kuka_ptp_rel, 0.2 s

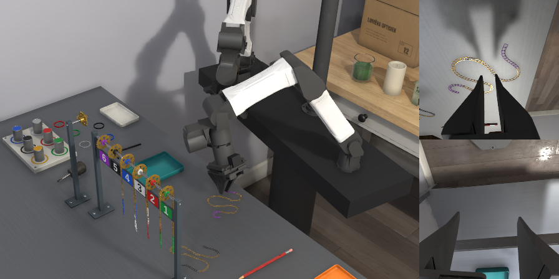R joints 51 27 76 75 91 51, 270 8 953, 4 1 -100, 0 100 1, 75. L joints 11 36 78 74 111 112, 462 244 879, -7 37 -93, -99 -16 0, 15. Camera 1196 1385 1982, -42 -71 -57, -87 50 3

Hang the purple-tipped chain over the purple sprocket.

L: PTP_REL {A1 0.03, A2 0.25, A3 2.13, A4 -2.74, A5 0.00, A6 0.01}
